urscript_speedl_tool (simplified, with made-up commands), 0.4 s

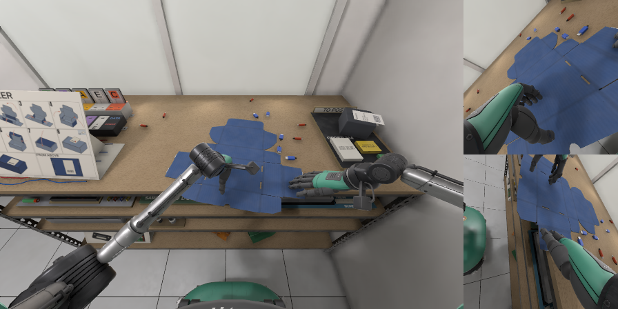R 287 501 256, 17 98 -14, -74 22 63, 30, tips 56 104 75, 27 144 97, 4 153 102, -18 145 97, -40 123 85. L -23 481 327, -1 100 -8, -17 -8 -98, 70, tips 15 -4 125, 21 -90 125, 4 -89 126, -12 -90 122, -28 -91 108. Base. Head 0 42. Camera 1335, 0 73 68, 100 0 0

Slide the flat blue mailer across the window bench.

right: speedl(in_tool([-0.002, 0.001, -0.001, 0.00, 0.00, -0.02]), a=5)
right: rq_move(215)
right: set_thumb([0.000, 0.000, 0.000])
right: set_index([0.000, 0.000, 0.000])
right: set_middle([0.000, 0.000, 0.000])
right: set_ring([0.000, 0.000, 0.000])
right: set_little([0.000, 0.000, 0.000])
left: speedl(in_tool([-0.002, -0.009, 0.047, 0.01, -0.01, 0.01]), a=5)
left: rq_move(68)
left: set_thumb([0.000, 0.000, 0.000])
left: set_index([0.000, 0.000, 0.000])
left: set_middle([0.000, 0.000, 0.000])
left: set_ring([0.000, 0.000, 0.000])
left: set_little([0.000, 0.000, 0.000])
set_base([0.000, 0.000, 0.000])
set_head([0.00, 0.00])
